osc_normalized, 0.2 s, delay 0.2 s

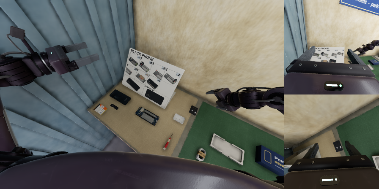R 488 -386 1009, 53 4 -85, -65 -62 -44, 90. L 459 235 1304, 69 -72 -7, -71 -70 7, 110. Base. Head 5 54. Camera 126 6 1514, 58 5 -81, 9 -100 0

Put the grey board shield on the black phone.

[0.001, 0.045, -0.062, 0.026, 0.115, -0.200, -0.64, 0.002, 0.000, -0.001, 0.000, 0.000, 0.000, -1.00, 0.000, 0.000, 0.000, 0.000, 0.000]
